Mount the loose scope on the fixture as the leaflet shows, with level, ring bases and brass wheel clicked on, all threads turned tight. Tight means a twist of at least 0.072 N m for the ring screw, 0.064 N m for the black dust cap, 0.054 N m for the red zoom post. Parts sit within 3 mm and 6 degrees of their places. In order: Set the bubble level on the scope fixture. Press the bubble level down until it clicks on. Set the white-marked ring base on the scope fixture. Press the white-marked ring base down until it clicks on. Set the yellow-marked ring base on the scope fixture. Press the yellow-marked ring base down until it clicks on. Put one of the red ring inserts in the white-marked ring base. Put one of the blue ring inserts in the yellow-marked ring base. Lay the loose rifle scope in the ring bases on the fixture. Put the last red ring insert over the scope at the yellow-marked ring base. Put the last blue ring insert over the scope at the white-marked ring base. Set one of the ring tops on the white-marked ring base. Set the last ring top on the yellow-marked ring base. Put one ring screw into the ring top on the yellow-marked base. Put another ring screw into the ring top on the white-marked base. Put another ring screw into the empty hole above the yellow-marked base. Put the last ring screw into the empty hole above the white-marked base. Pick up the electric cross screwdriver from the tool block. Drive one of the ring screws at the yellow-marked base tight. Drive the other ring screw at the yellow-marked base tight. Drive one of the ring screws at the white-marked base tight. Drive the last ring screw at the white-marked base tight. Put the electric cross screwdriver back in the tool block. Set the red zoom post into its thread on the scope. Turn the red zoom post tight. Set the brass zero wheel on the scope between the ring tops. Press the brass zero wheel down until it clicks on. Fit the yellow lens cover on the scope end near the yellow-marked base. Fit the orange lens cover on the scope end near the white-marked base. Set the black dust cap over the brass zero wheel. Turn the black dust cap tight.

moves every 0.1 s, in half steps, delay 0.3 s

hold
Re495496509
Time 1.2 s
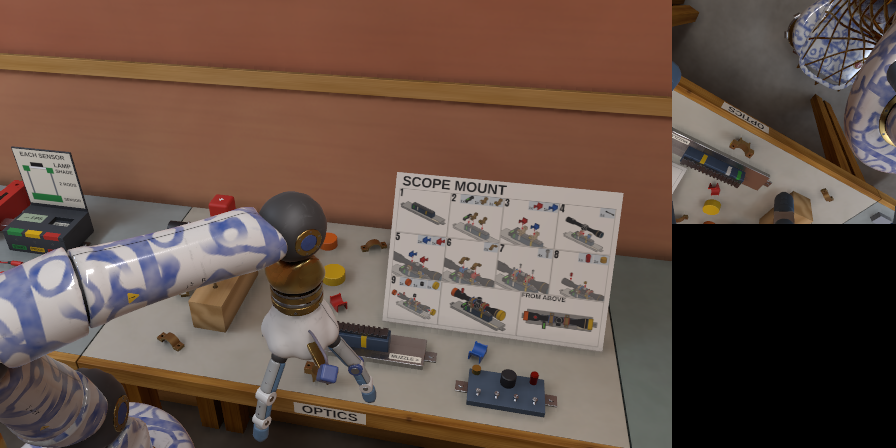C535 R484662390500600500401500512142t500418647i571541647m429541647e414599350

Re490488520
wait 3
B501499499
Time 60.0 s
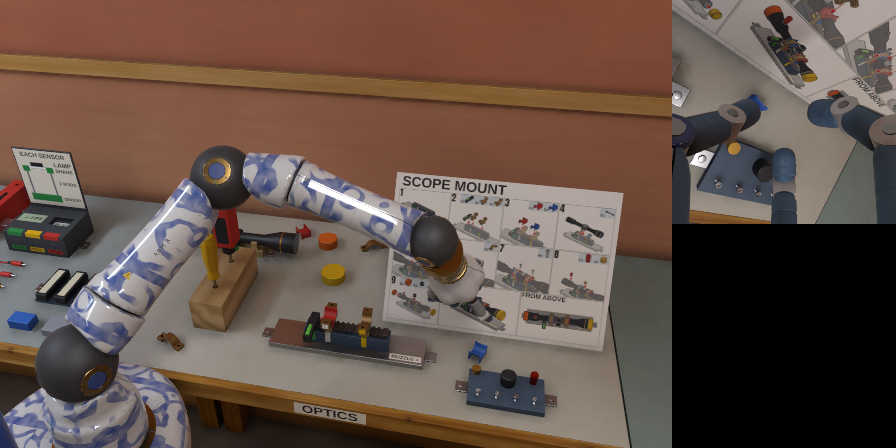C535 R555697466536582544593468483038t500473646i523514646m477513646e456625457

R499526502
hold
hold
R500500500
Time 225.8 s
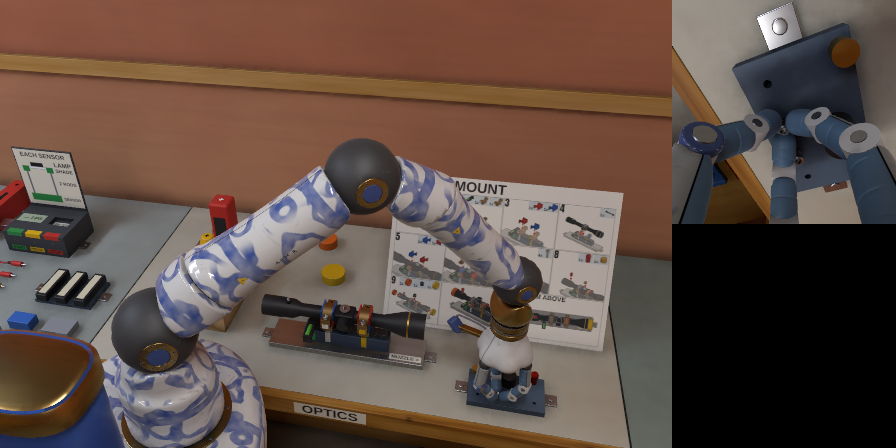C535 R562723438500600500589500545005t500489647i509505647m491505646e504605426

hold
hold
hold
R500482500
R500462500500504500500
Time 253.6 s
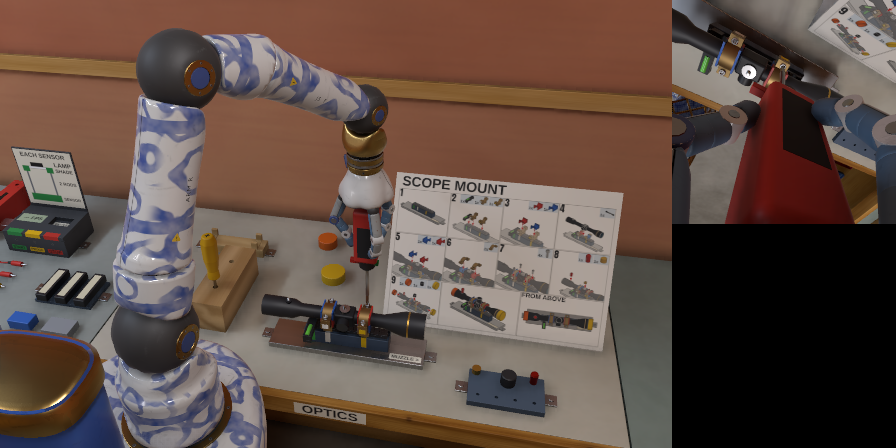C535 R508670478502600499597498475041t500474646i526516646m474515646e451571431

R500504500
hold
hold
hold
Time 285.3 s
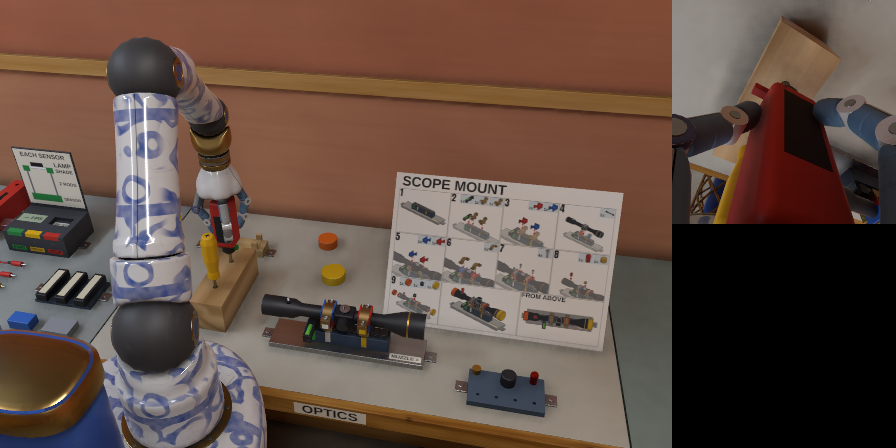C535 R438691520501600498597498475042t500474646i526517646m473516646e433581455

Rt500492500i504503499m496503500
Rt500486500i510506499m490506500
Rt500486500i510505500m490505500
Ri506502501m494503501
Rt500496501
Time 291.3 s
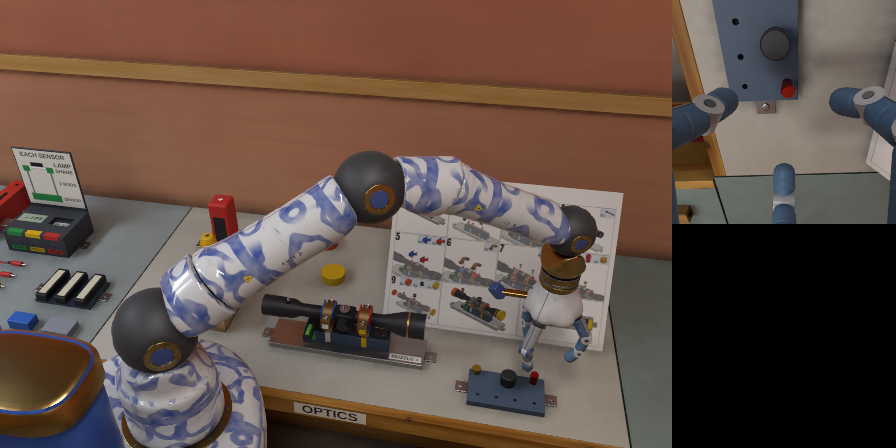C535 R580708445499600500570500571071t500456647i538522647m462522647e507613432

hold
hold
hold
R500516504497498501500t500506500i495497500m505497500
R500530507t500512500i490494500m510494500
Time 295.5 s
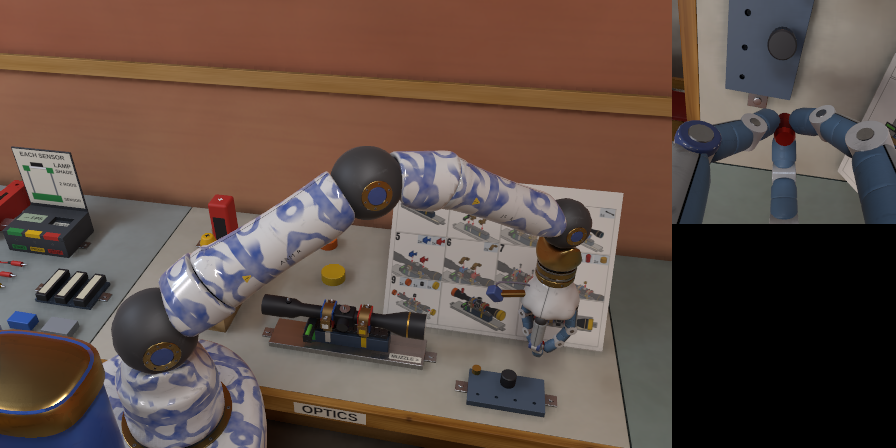C535 R580703446501600499553501585009t500488646i511506646m490506647e505610432

R379486536497426498500
R376498539497422498500
R374502538497420498500
R374502538498418499500
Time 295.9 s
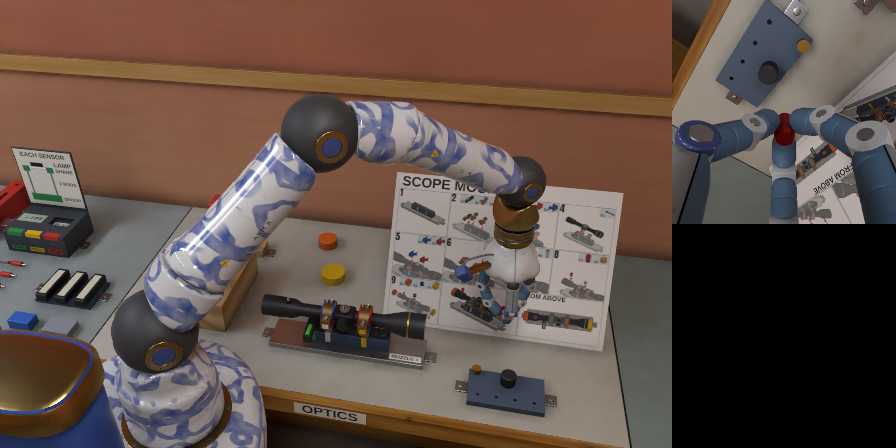C535 R564688451504600498509502600008t500488646i511506646m490506647e491591430

R374500538499418497500
R374500538499418497500
R377500537501418498500
R377500537501422498500
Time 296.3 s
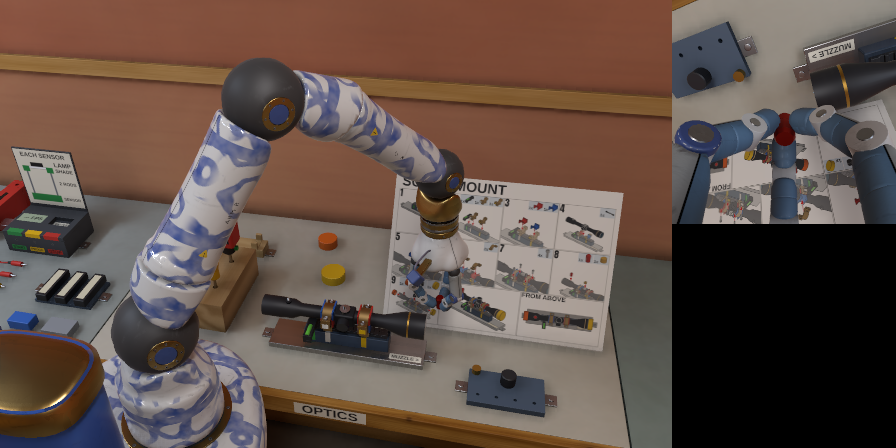C535 R538688459507600499453504588008t500488646i511506646m490506647e475578427

R377500537503426499500
R376500539503428499500
R377500537502432501500
R377500537502438501500
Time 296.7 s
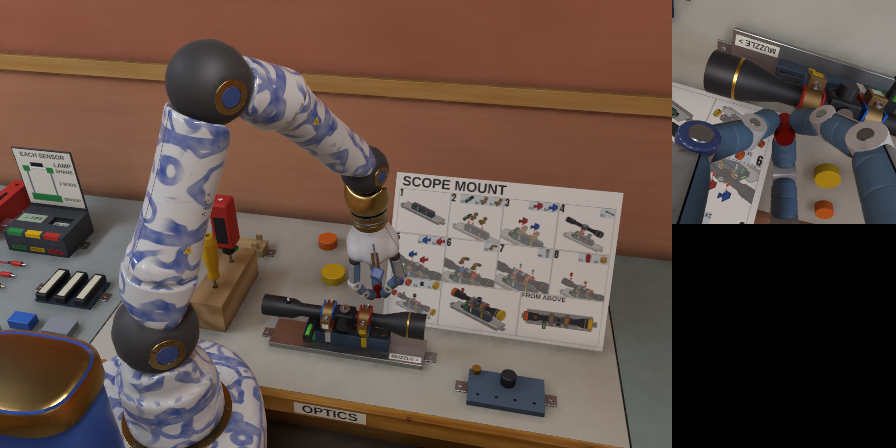C535 R508688468509599505409506540008t500488646i511506646m490506647e461571423

R384502537502446501500
R407518530502458501500
R435534521503468502500
R467540512502480504500
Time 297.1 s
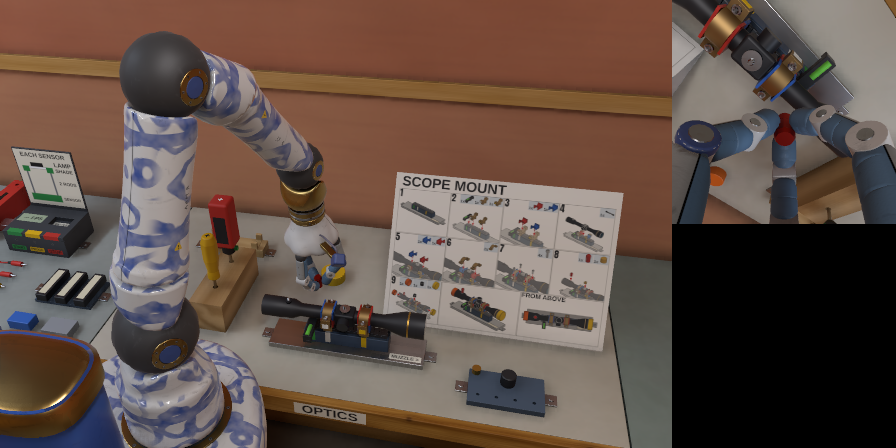C535 R485688475507599510400507498008t500488646i511506646m490506647e450568420

R490536505501490503500
R499522502
hold
R500500500
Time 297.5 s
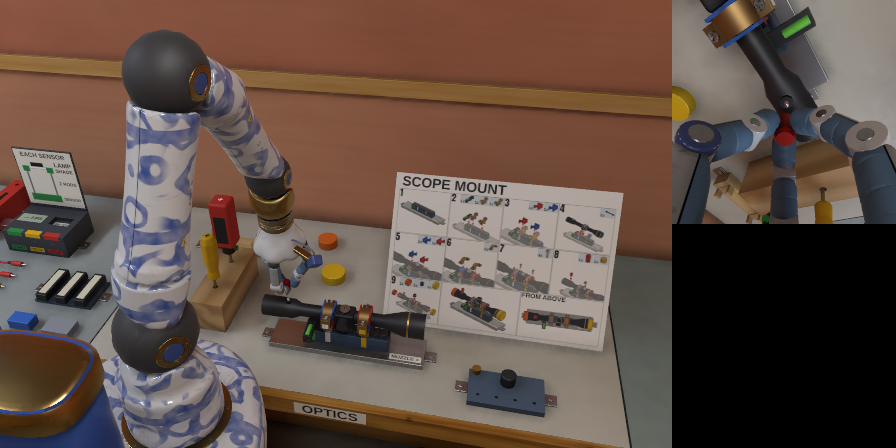C535 R470693479504599512404507473008t500488646i511506646m490506647e450568423

hold
hold
hold
R502506504495500501500
R503514507490500501500
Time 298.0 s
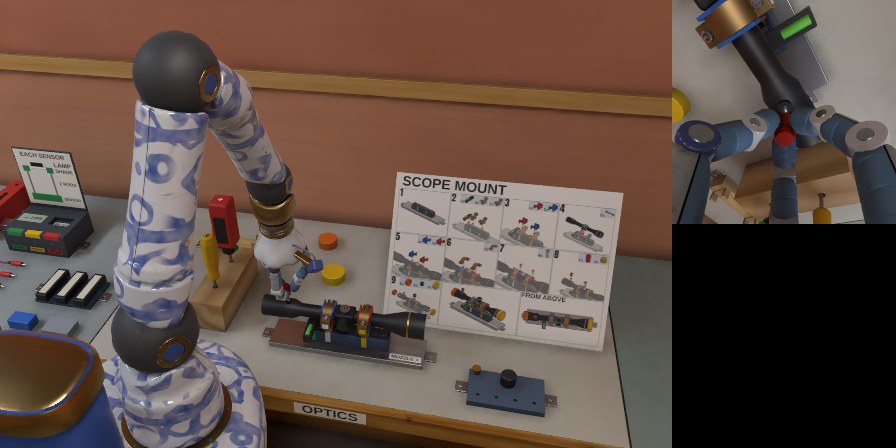C535 R470696479503599512404506472008t500488646i511506646m490506647e452569425

R503514507
R502508501497500501500
R500504500
R500504500
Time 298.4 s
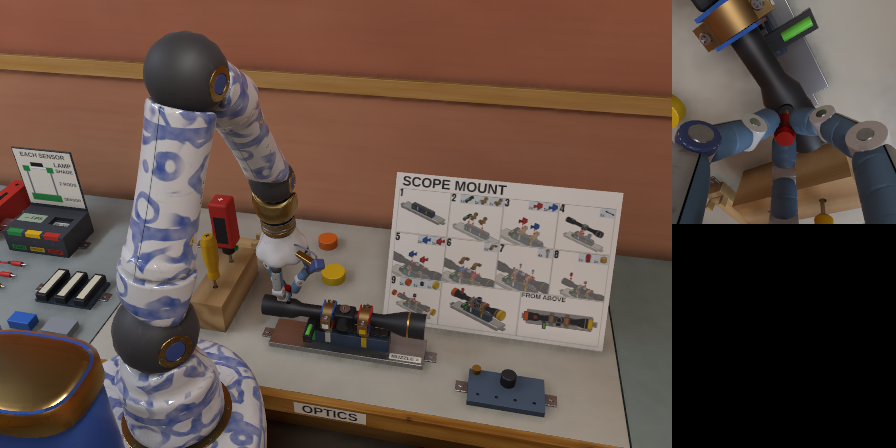C535 R471698480502600509404505471008t500488646i511506646m490506647e454570427

hold
R500502500
hold
hold
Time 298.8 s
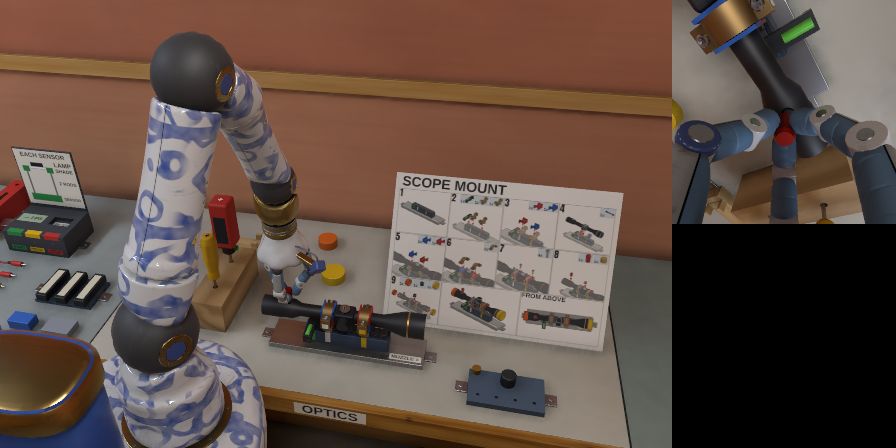C535 R471699480502600508404504471008t500488646i511506646m490506647e455571429

R500500500
hold
hold
hold
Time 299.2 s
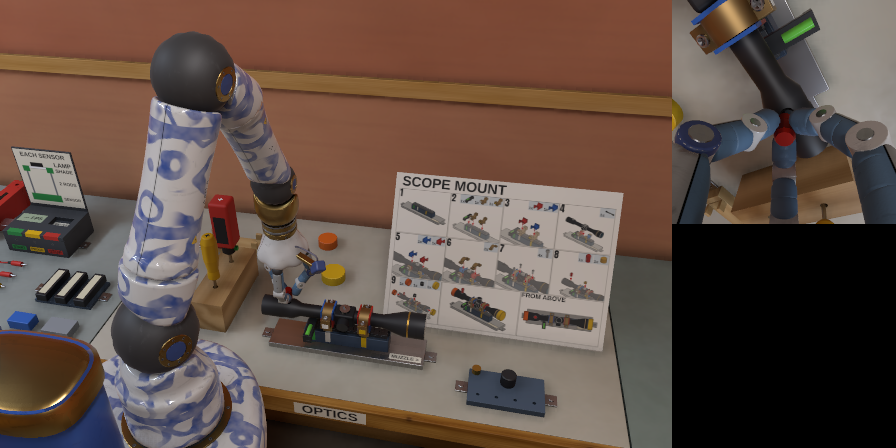C535 R471699480502600508404504471008t500488646i511506646m490506647e455571429

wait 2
R499500502
R497500501
R498500499
R499500497
R501500498
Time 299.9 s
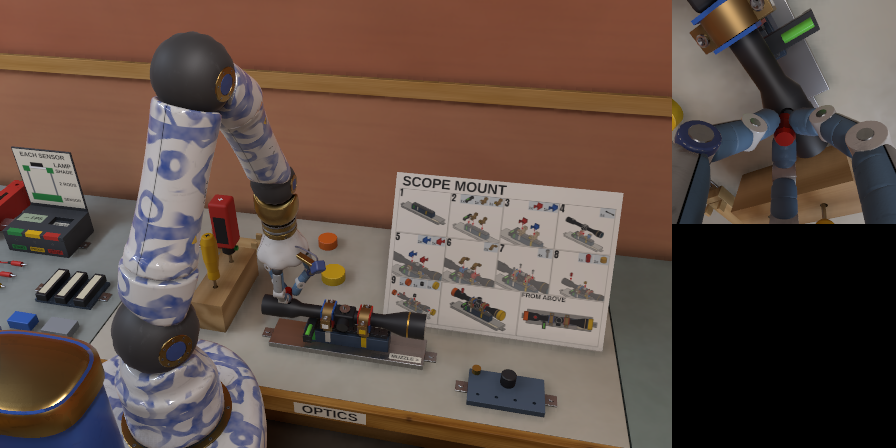C535 R471699480502600508404504471008t500488646i511506646m490506647e455571429

R503500499
R502500501
hold
hold
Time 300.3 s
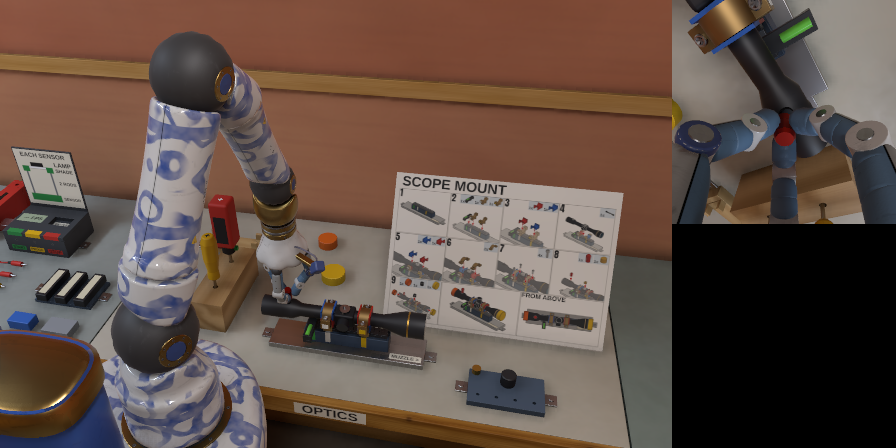C535 R470699480502600508404504471008t500488646i511506646m490506647e455571429

R500504500
R500506500502508501500
R500506500502548504500
R500502500502594508500
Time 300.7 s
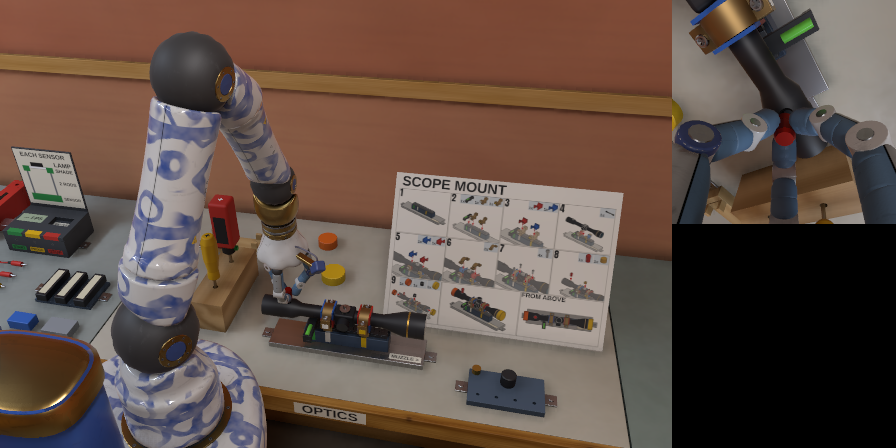C535 R471699480502600508404504471008t500488646i511506646m490506647e455571429

R500500500501616510500
R500500500501620510500
R500502500502620508500
R500502500502620508500
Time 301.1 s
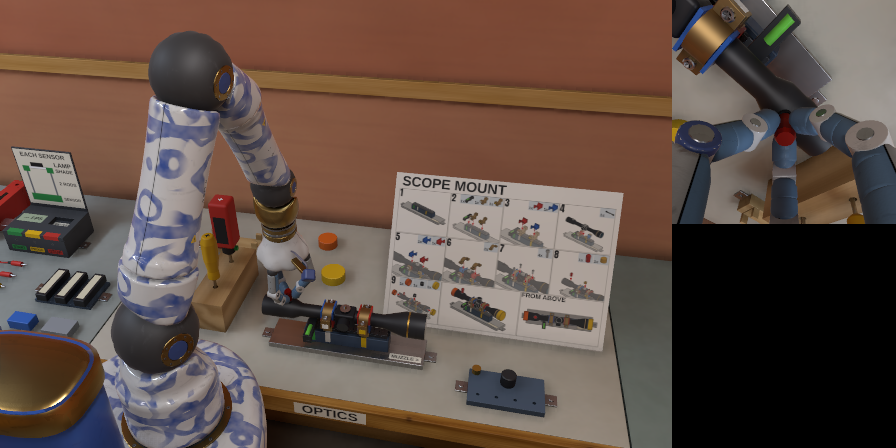C535 R471700480502600508400503494008t500488646i512506646m490506647e454571430

R498500499503620511500
R500500500503620511500
R499500502501620510500
R499502502499622509500
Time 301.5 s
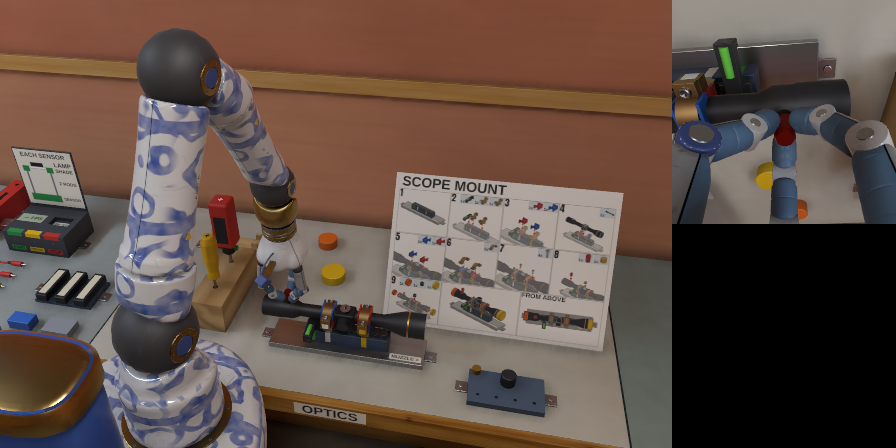C535 R471700480503600508441496580008t500488646i512506646m490506647e450571432

R499502502496622510500
R501500503496620510500
R501500503498620508500
R501500503497620505500
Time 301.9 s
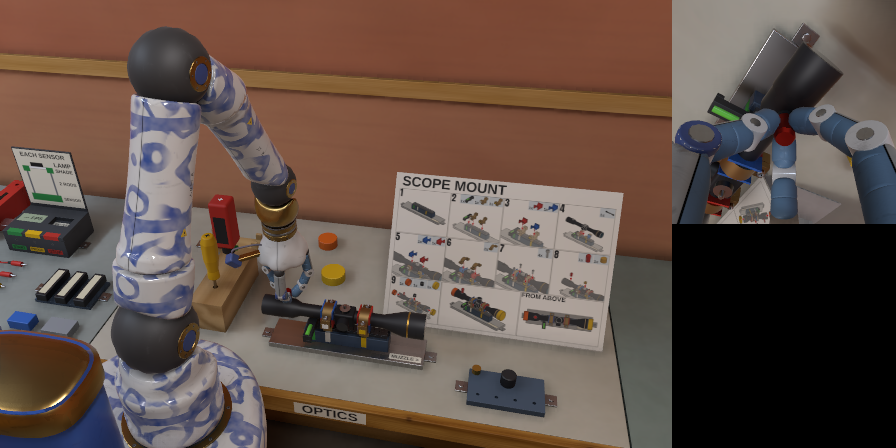C535 R471700480502600506525493597008t500488646i512506646m490506647e447571435

R501502503497620505500
R502502504497620505500
R502502504498620503500
R502502504496620502500
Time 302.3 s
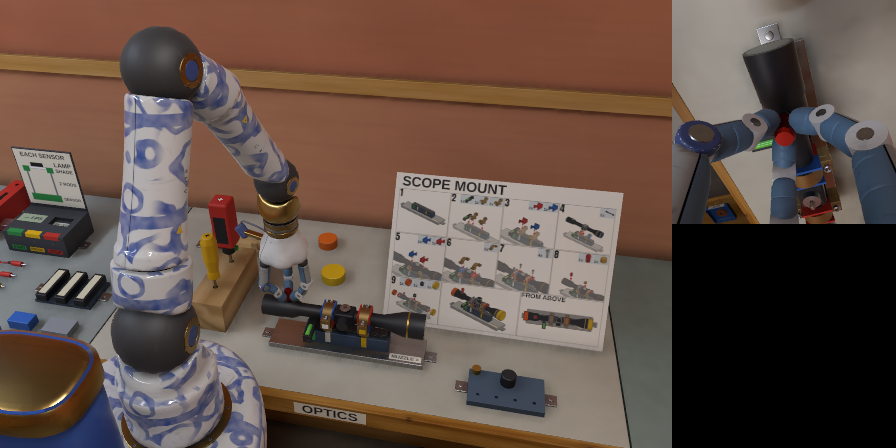C535 R471700480501600503591498542008t500488646i512506646m490506647e444572438

R502502501496622502500
R502502501499622502500
R502502501500622500500
R502502501500620500500
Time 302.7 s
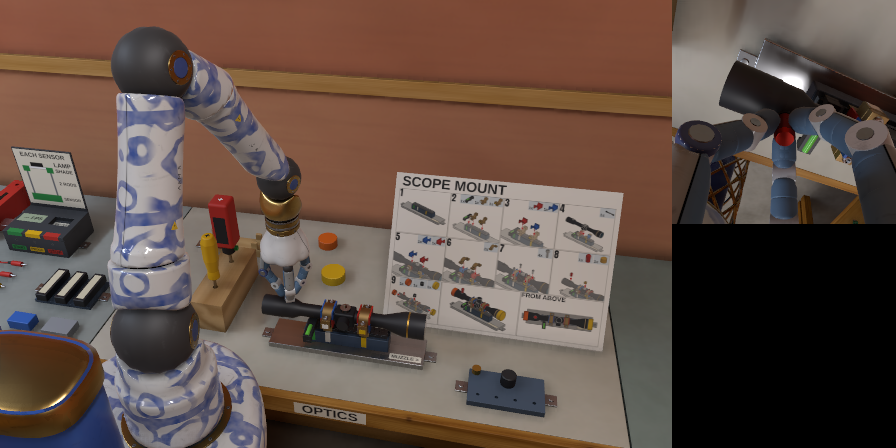C535 R471700481499600500590501456008t500488646i512506646m490506647e440573442

R500502500499620502500
R501502498499620502500
R501502498499622502500
R500502500500612500500
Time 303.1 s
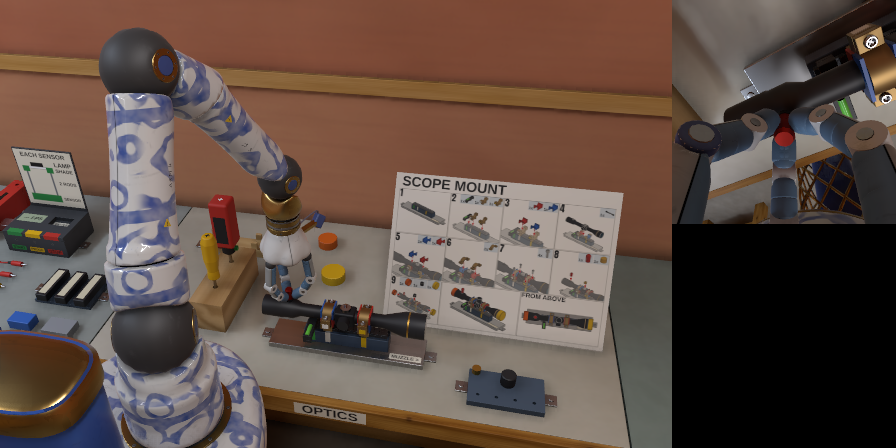C535 R471700481499600501522501403008t500488646i512506646m490506647e435574445

R500502500498572499500e470514519
Ri489496495m511494493
R500502500500504500500
hold
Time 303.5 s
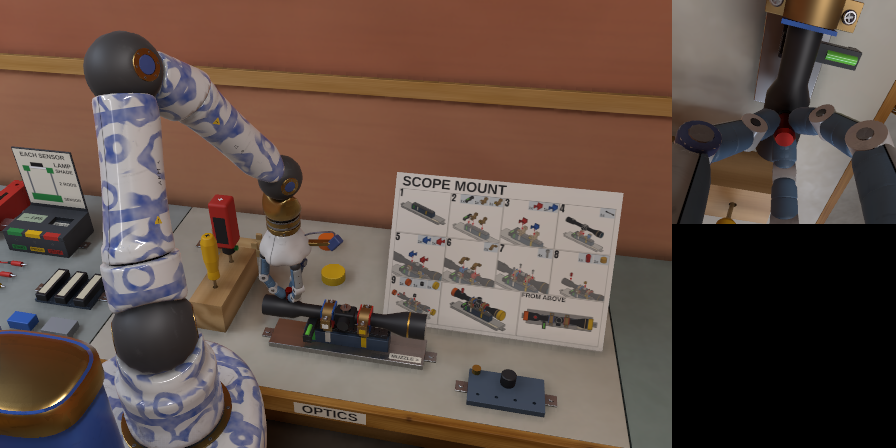C535 R471700481499600501440501420008t500488646i512506646m490506647e428576448

hold
R500502500497498501500t500506497i492497496m509495495e493506507
R500502500497496501500t500502499i497499499m503498499e487510513
R500502500497484501500t500499500i501500500m499500500e489508510
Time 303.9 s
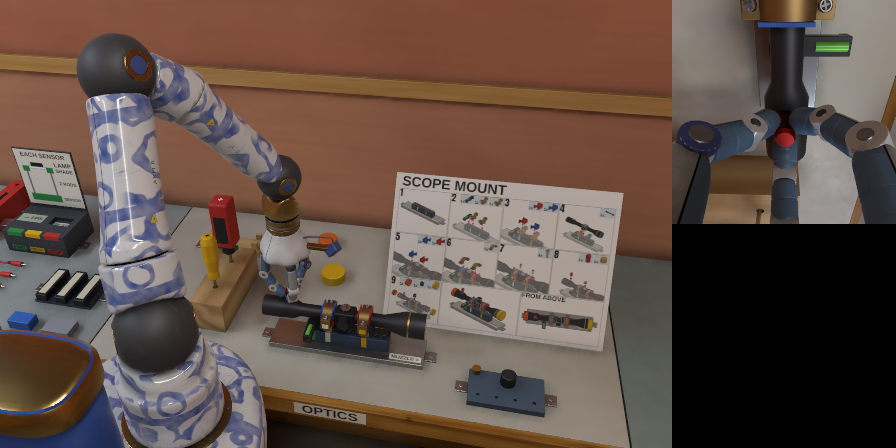C535 R471700481500600501431501428008t500488646i512506646m490506646e426577449

R500502500500466500500t500498500i501500500m499501500
R501500498500444500500t500498500i501501500m499501500
R501498498500424500500t500498500i502501500m498502500
R500498500500404500500t500495500i504503500m495503500
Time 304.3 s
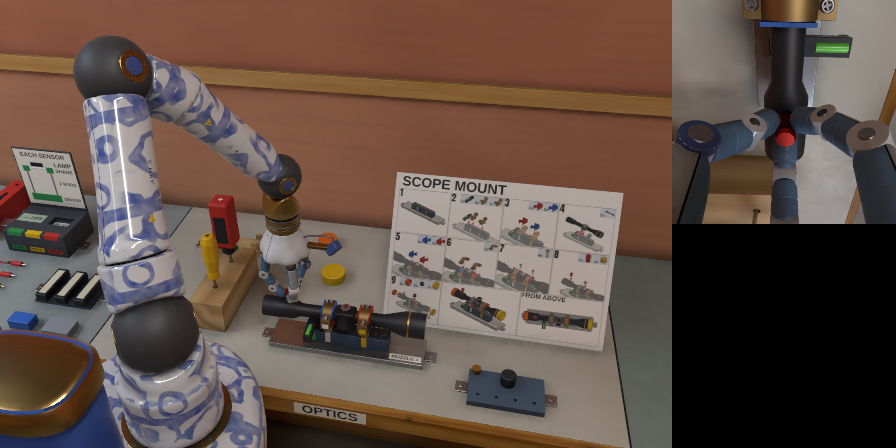C535 R471700481500600500434499425010t500487647i512507647m489507647e424579451

R500498500502388501500i503502500
R501496498502382501500
R504496498503378499500
R501496498501380498500m499500500
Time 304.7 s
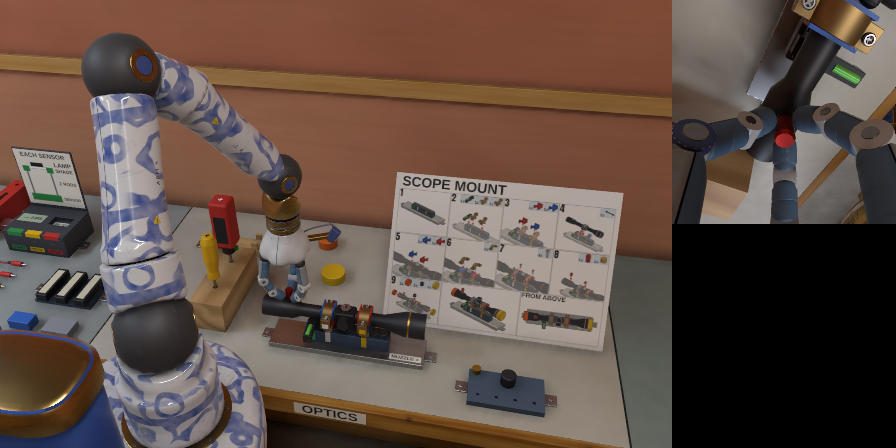C535 R471700481500600499482499402016t500484647i515508647m487508647e429577448

R500498500500380500500
R500498500500380500500
R501500498502380501500
R501500498502380501500
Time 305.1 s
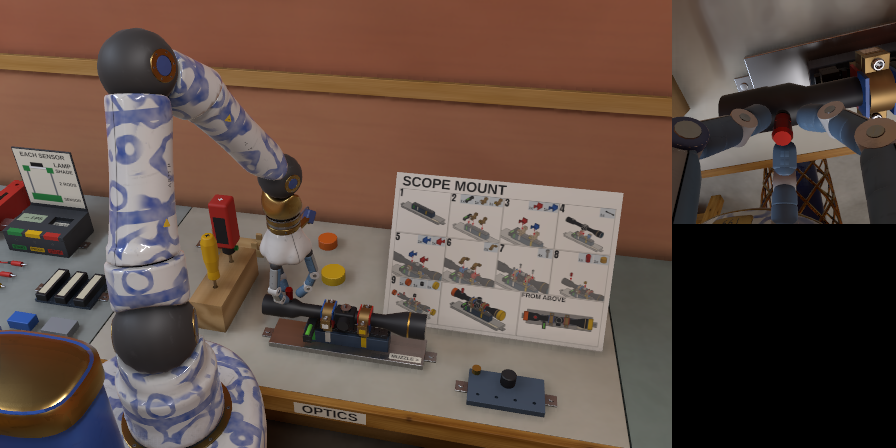C535 R472700481500600500564500423022t500481647i516509647m484510647e435574444

R500500500500378500500
R500500500500378500500
R500498500500380500500
R500498500500380500500
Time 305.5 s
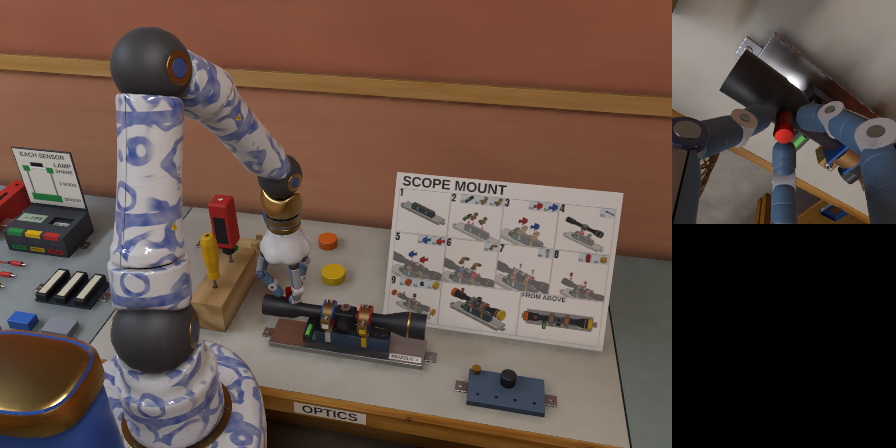C535 R471699480500600500599500490022t500481647i516509647m483510647e441573441

R500500500500378500500
R502500501502380501500
R500500500502380501500
R501500498500380500500
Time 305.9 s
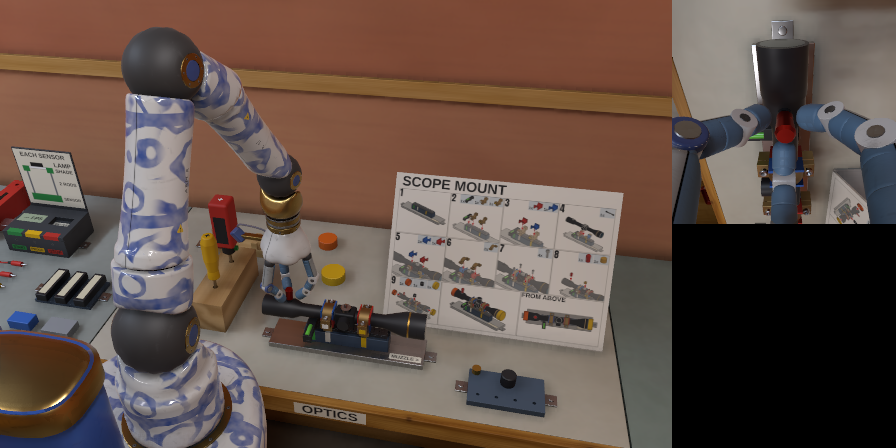C535 R471699481500600499562500578022t500481647i516509647m483510647e445572439

R501500498500378500500
R500500500500380500500
R500500500500380500500
R500500500500378500500
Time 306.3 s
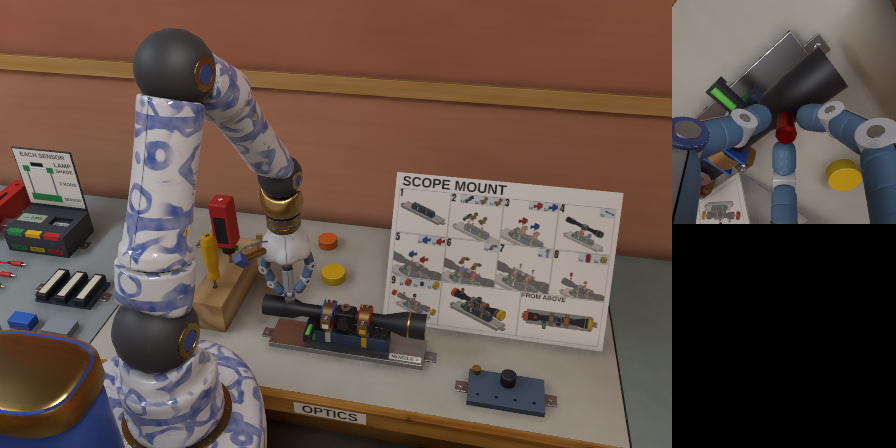C535 R471699481500600500479500598022t500481647i516509647m483510647e449572437

R500498500500380500500
R500498500500380500500
R500500500503382499500
R500500500502390501500
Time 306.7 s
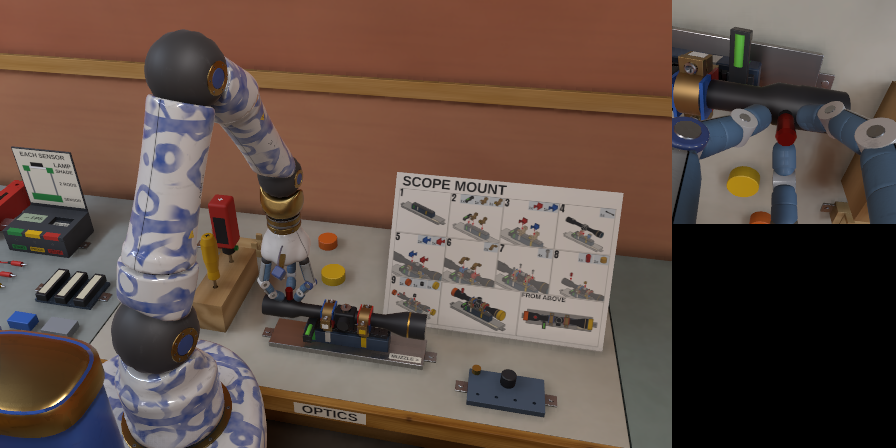C535 R471700481500600499416500555022t500481647i516509647m483510647e453572435

R501500498500406500500
R502500501500444500500
R500500500500480500500
hold
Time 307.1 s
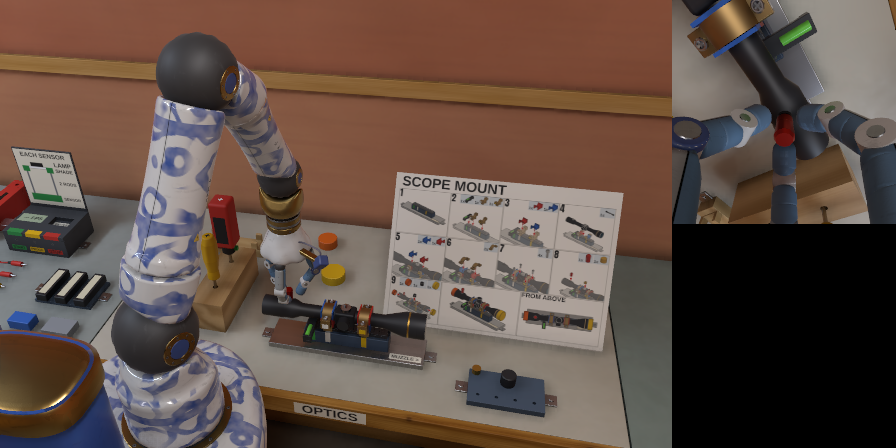C535 R471700481500600500404500471022t500481647i516509647m483510647e456573433

hold
Rt500503500i497499500m502498500
Rt500505500i496498500m504497500
Rt500505500i496497500m504497500
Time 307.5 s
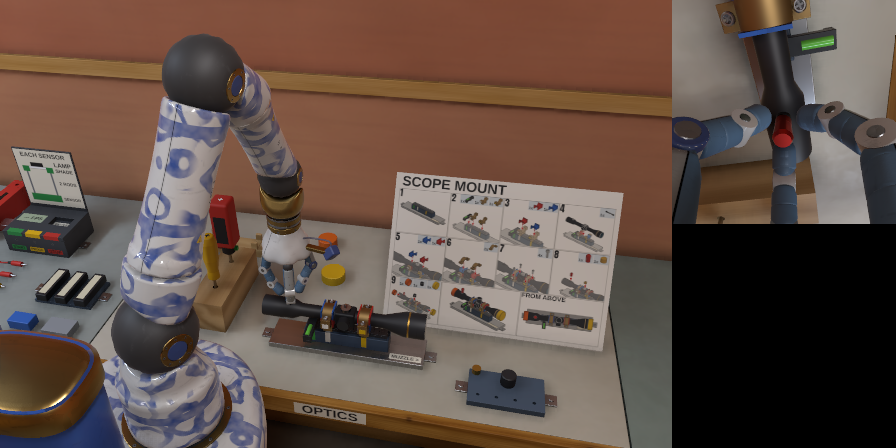C535 R471700480500600499420499440022t500481647i516509647m483510647e458573433

Rt500505500i495497500m505498500
Rt500505500i495497500m501500500
Rt500505500i495497500
Rt500501499i498499499m503498499
Rt500504497i494497496m508495496
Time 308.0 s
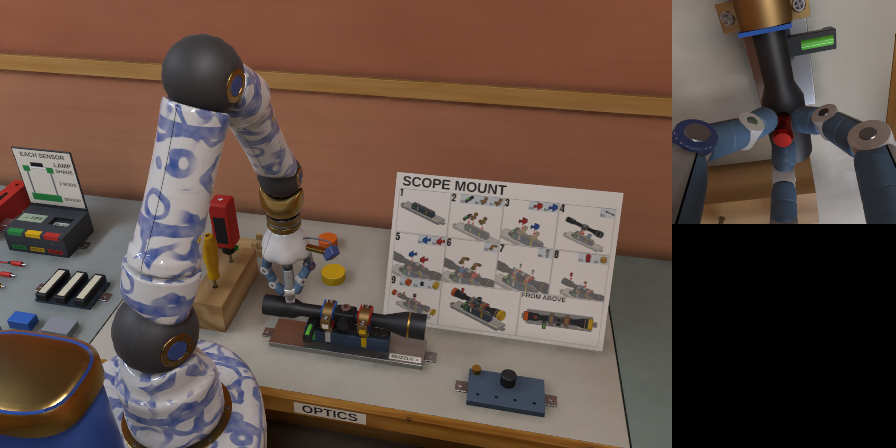C535 R471700480500600499420499441013t500486647i512507647m486508647e458573433

Rt500506496i492495494m511493494
Rm510494495
Ri492496496
hold
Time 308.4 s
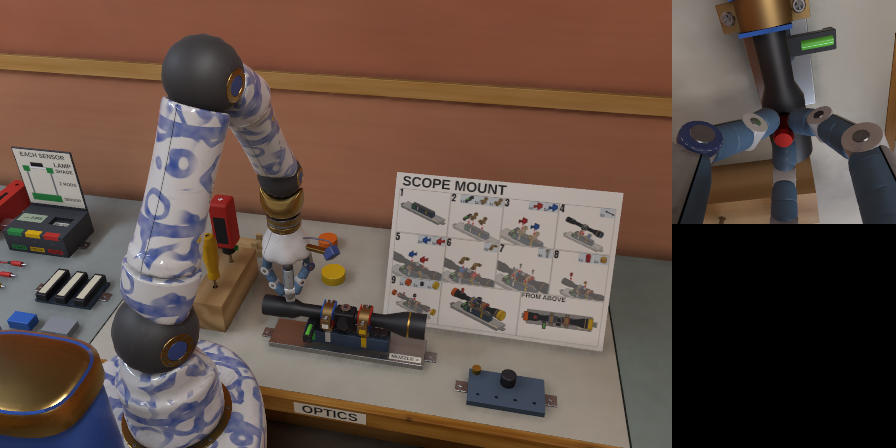C535 R471699480500600499419499441010t500488647i510506647m487508647e458573433

Rt500507497
hold
Ri491496495m510494495
hold
Ri491495495
hold
Rt500507496m511493494
R500498500500508500500t500508496i490495494
R500498500500548500500
R500498500500592500500
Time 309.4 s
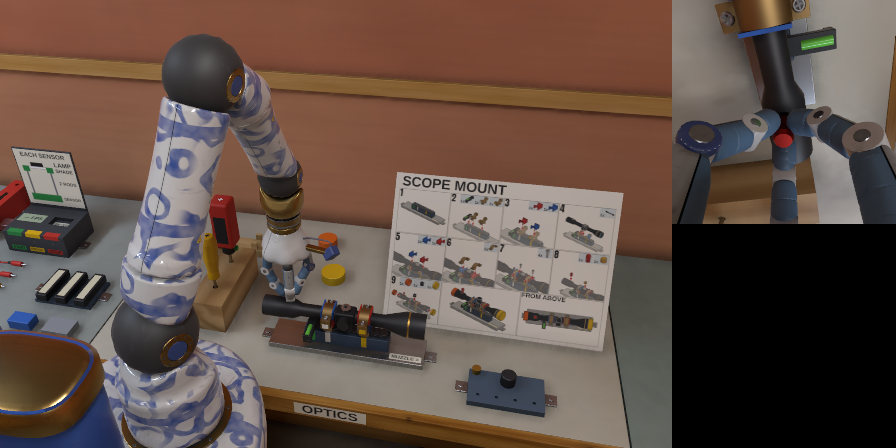C535 R471700480500600499419499441009t500488646i510505646m488507647e458573433

R500500500500616500500i489495494m512492493
R500500500500620500500
R498500499500620500500
R498498499500622500500
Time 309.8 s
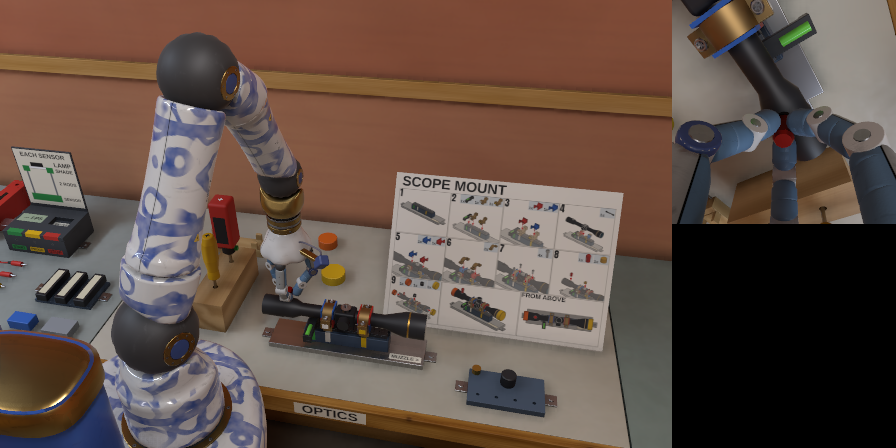C535 R471699481499600500402499482009t500488646i510505646m488507647e456573433

R500498500500622500500
R500500500500622500500
R500500500500622500500
R500500500499620502500
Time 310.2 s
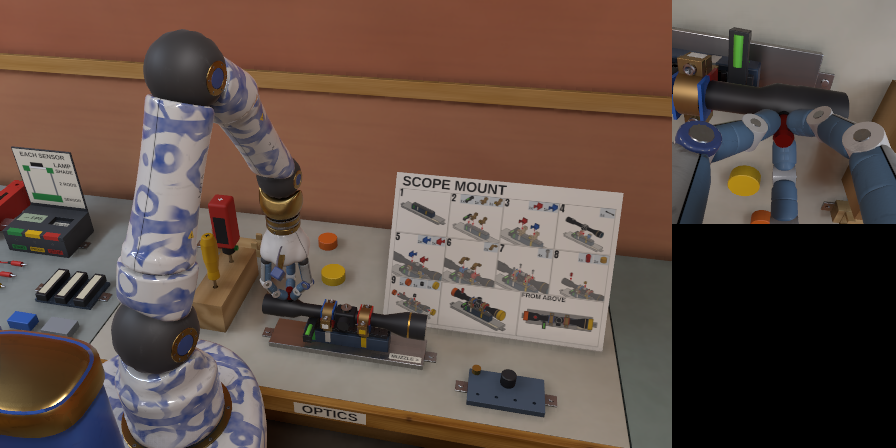C535 R471699480500600500417500556009t500488646i510505646m488507647e452572435

R500500500501620503500
R499500502500620500500
R499498502500620500500
R499500502500622500500
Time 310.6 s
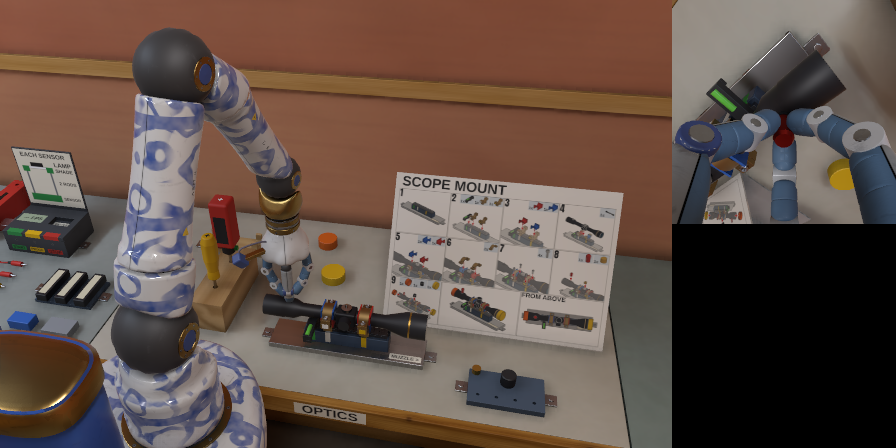C535 R471700480500600500491500600008t500488646i510505646m488507647e448572437

R502500501501620503500
R502500501501620503500
R500498500500620500500
R500498500500622500500
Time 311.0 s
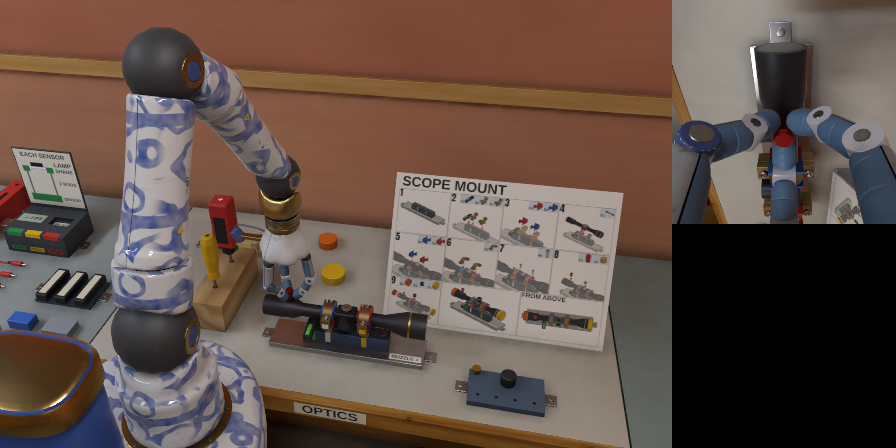C535 R471700481500600500579500562008t500488646i510505646m488507647e445572439

R500500500499622502500
R500500500499620502500
R502500501500620500500i489496494m511491494
R500498500500622500500
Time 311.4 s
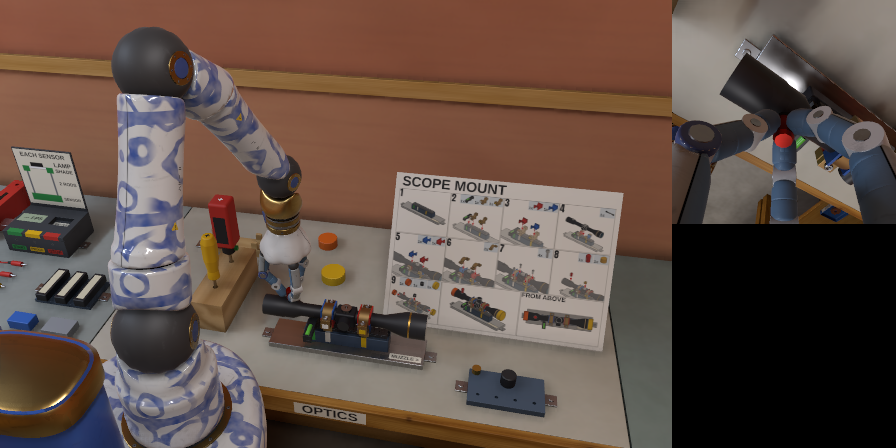C535 R471700481500600501598500478008t500488646i510505646m488507647e441573441

R500500500500620500500
R500500500499620502500e466510521
R500500500499620502500
R500500500500620500500
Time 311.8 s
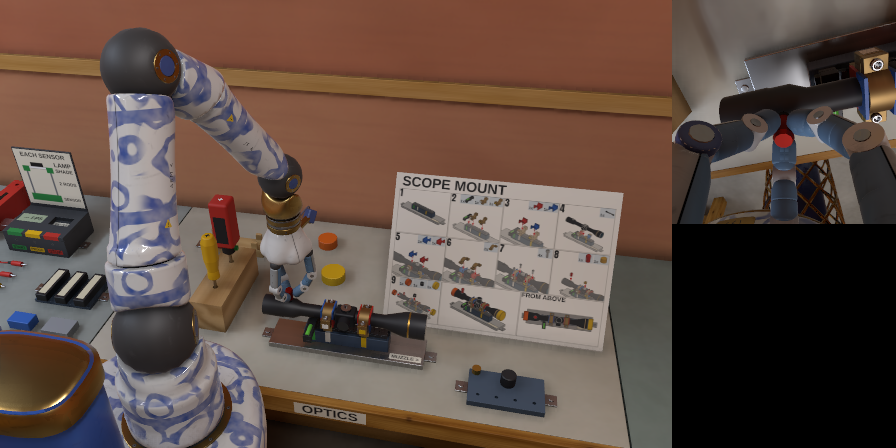C535 R472700481500600500544501410009t500488646i510506646m488507647e436574443

R498500499500610500500
R498500499500594500500
R500500500499556502500
hold
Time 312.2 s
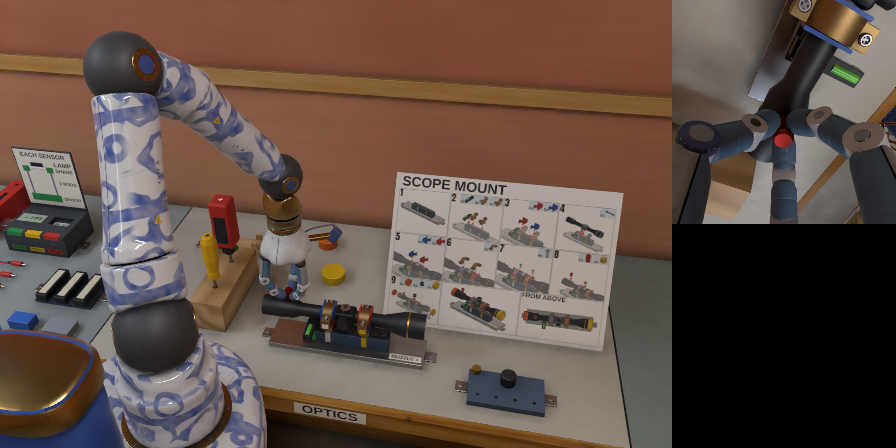C535 R472700481500600501460501408008t500488646i510506646m488507647e429576447

R500498500500504500500
hold
R500500500
Rt500507497i492497496m508494495
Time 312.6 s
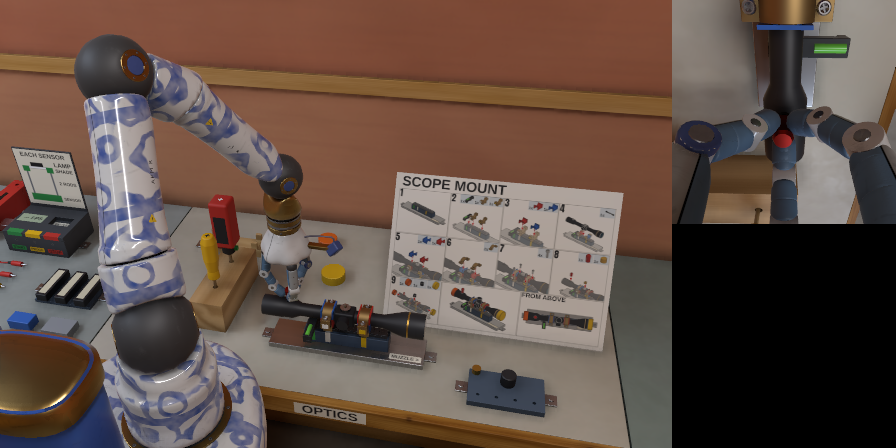C535 R472700481499600500431500427008t500488646i510505646m488507647e425578450

R500500500498498499500t500502499i497499499m503498499
R500500500498496499500t500499500i501500500m499500500
R500500500498484499500t500499500i501501500m499500500
R501500498500468500500t500498500i502501500m499501500
R501498498500446500500t500498500i502501500m498501500
